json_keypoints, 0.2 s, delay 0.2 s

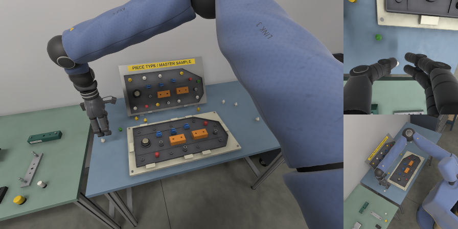R 597 288 80, -7 -3 -100, -97 -23 7, 15, tips 0 -19 177, 15 18 178, -15 18 178. Head -2 43. Camera 139 -3 594, 73 -2 -68, -3 -100 0
{"arm": {"points": [605.6, 291.7, 199.2, 614.2, 292.1, 78.3, 580.6, 284.3, 80.8], "thumb": [0.0, -19.4, 176.8], "index": [15.2, 17.6, 177.6], "middle": [-15.2, 17.7, 178.2]}, "head": [-0.026, 0.750]}

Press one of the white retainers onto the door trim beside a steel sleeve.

{"arm": {"points": [607.2, 321.8, 166.5, 615.4, 323.6, 45.5, 581.3, 315.6, 48.2], "thumb": [0.0, -19.9, 176.9], "index": [15.2, 18.2, 177.5], "middle": [-15.2, 18.6, 178.2]}}
